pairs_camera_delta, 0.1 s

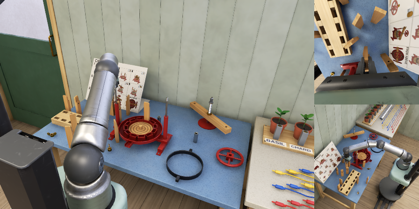R -272 -40 1385, -2 86 51, 46 -45 77, 9. Base. Camera 832, 2 -86 -51

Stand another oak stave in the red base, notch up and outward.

position x=-9 y=-24 z=-52 rotation rx=-0.1 ry=-0.3 rz=-0.2 grip=-9 | base forward=+0 left=+0 turn_left=+0.0
